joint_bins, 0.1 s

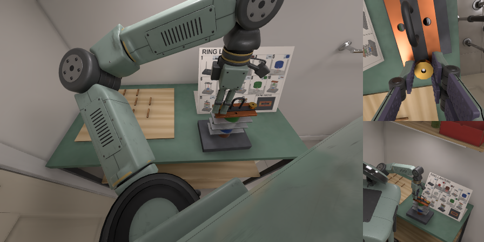R joints -11 110 56 118 55 107 6, 421 -276 200, -1 -1 -100, -82 57 0, 23. Torso joints 619. Base. Head -27 52. Camera 223 -35 481, 55 -28 -79, -45 -89 0

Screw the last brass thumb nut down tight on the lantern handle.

128 128 128 128 128 128 128 28 128 128 128 128 128 128
